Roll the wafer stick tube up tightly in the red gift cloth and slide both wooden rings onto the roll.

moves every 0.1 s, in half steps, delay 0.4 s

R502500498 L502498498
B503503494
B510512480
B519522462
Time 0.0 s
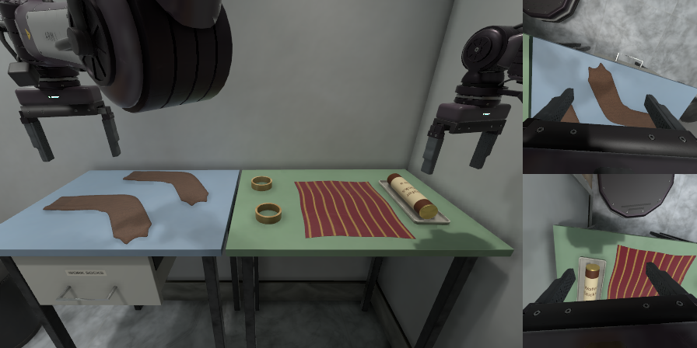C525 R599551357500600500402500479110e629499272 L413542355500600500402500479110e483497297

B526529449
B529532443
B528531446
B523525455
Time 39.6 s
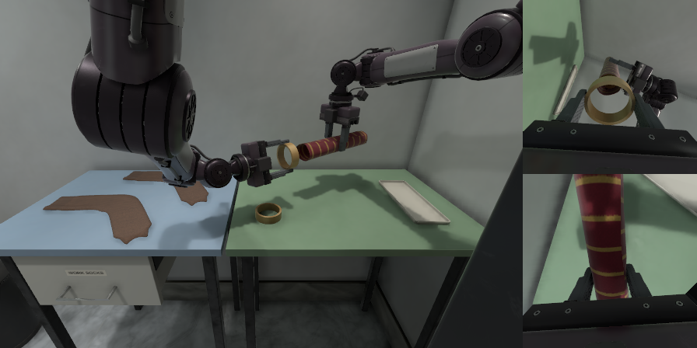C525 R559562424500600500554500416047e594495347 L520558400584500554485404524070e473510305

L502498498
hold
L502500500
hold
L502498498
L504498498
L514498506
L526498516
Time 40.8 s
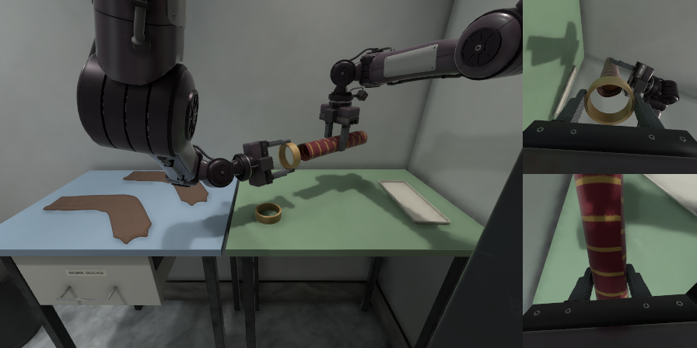C525 R559562424500600500554500416047e594495347 L522558401584500554485404524070e473510306

L530498516
L530498516
L532498516
L534498518
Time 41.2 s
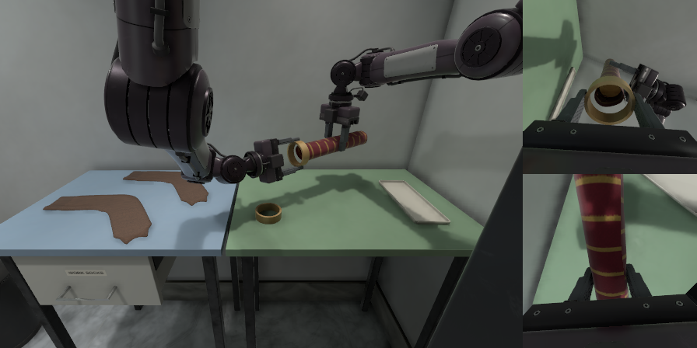C525 R559562424500600500554500416047e594495347 L529559406584500554485404524070e476511310

L538498518
L540496520
L536496518
L528498514
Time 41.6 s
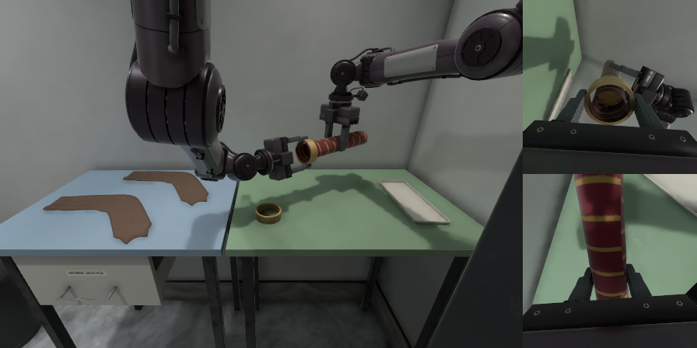C525 R559562424500600500554500416047e594495347 L536559410584500554485404524070e479511314

L518498506
hold
L500498498
hold
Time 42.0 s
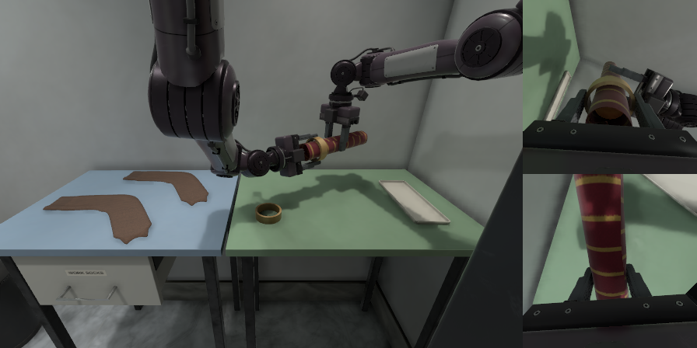C525 R559562424500600500554500416047e594495347 L544559415584500554485404524070e483510318

L500498498500500500522
hold
hold
hold
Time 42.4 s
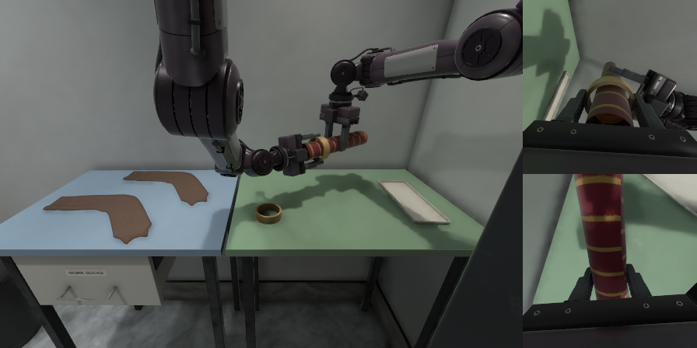C525 R559562424500600500554500416047e594495347 L545559416584500554485404524070e484510320

hold
hold
L494498494
L466496476
L438496455
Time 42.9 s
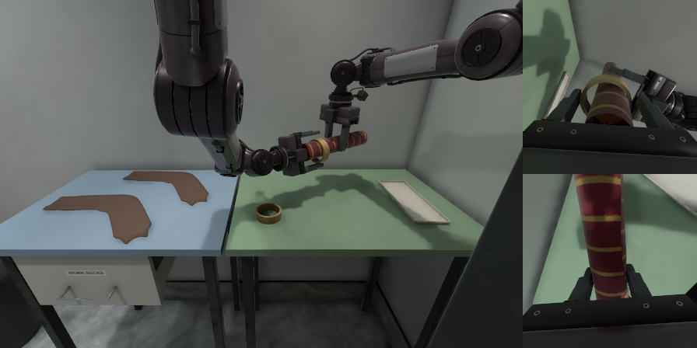C525 R559562424500600500554500416047e594495347 L545559416584500554485404524092e484510320

L425498445e468502462
R500496496500498500500 L423498445
R502498498500494500500 L427500449498500502500
R502498498500484500500 L435504453494500508500
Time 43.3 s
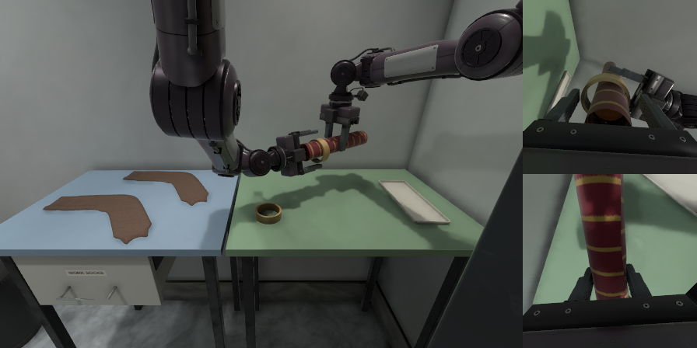C525 R559562424500600500554500416047e594495347 L540558413584501554485404524092e480511314

R502498498500464500500 L452512459486500520500
R502498498500446500500 L468520468478500530500
R502496496500430502500 L480526474470500540500
R502496496500422502500e508480522 L488530478465498546500
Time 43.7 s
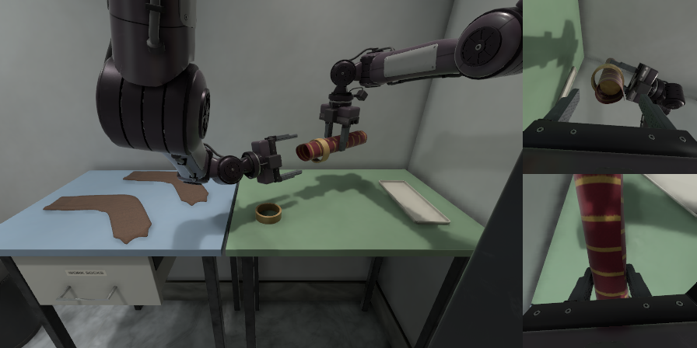C525 R559562424500600500556500417047e595494348 L525559402584502554486404525092e475511307

R504496498500420500500 L490530478465498548500
R502498498500418500500 L488530476465498548500e500498484
R502498498500418500500 L484528476465496548500
R502496498500418500500 L486528476465496548500
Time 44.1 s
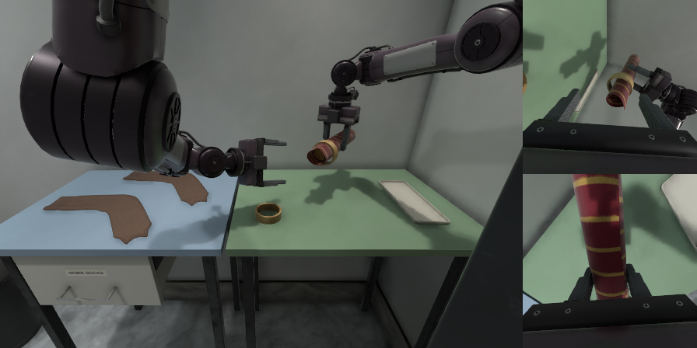C525 R559562424500600500583500444047e596492351 L516563395581528551506409541092e472509294

R502496498500418500500 L484528476465496550500
R502498496500418502500 L482526474465496550500
R502496496500418502500 L482524474465496548500
R502496498500418500500 L482522474465496550500e525512552
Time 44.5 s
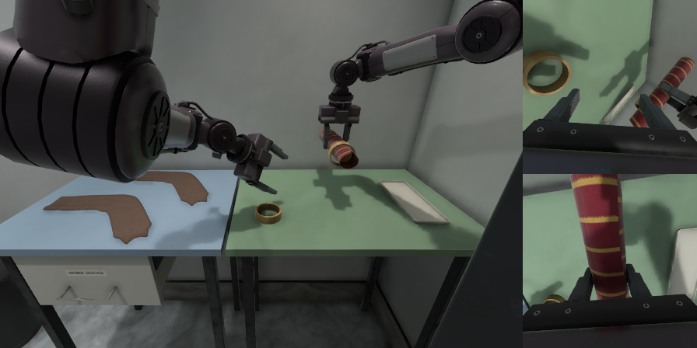C525 R559562424500600500600500504047e598487356 L513570391562567540534430563092e471509289

R502498496500418500500 L480522474467496552500e541514554
R502496496500420500500 L482518474469496548500e547512553
R502496496500418500500 L490508482482498530500
R500496498500420500500
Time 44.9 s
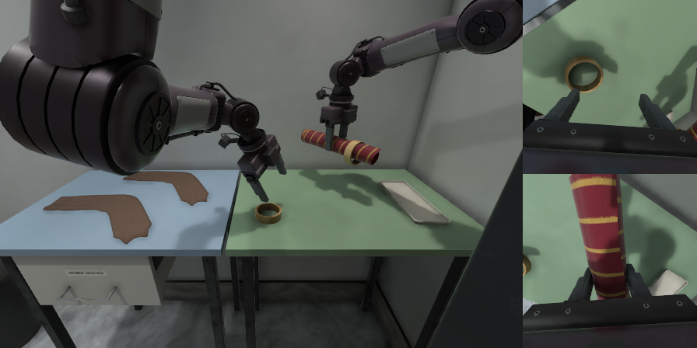C525 R559562424500600500578500562047e600483360 L509576385532593520551465579092e470509295

R500496496500434500500
R500496496500448500500
R498496496500454500500e496474514
R498496498500456500500
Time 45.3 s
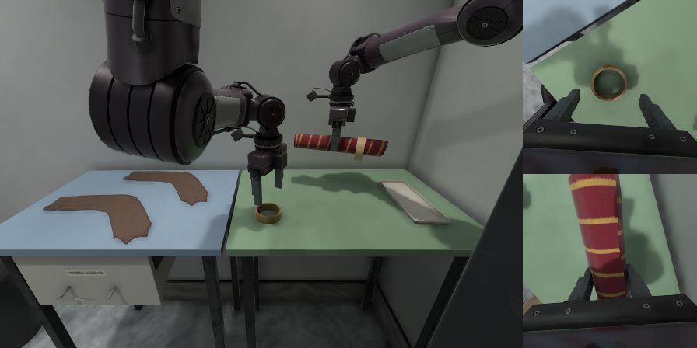C525 R559562424500600500519500598047e601478363 L506580381500600501554499584092e478511304

R502496498500456500500
R504496498500456500500
R504496496500456500500
R504496494500468500500
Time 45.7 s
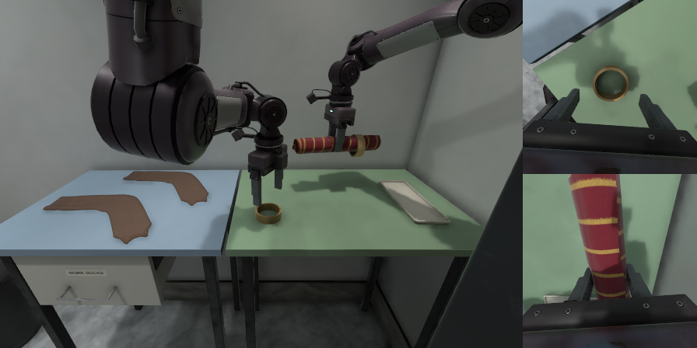C525 R559562424500600500483500599047e601476364 L506580381500600501555500584092e478511304

hold
hold
R504498496500500500500
R502498496
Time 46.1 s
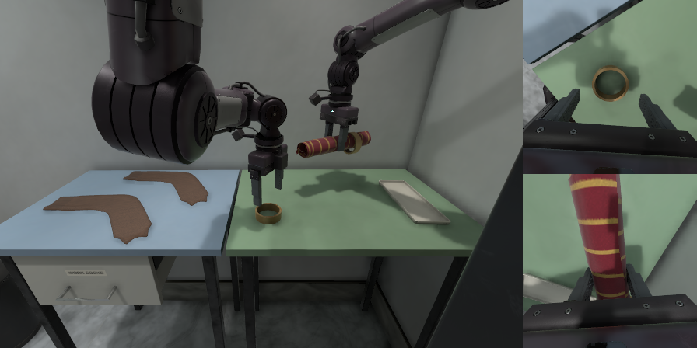C525 R559562425500600500448500586047e600462371 L506580381500600501555500584092e478511304

hold
hold
L500504498
L500526500
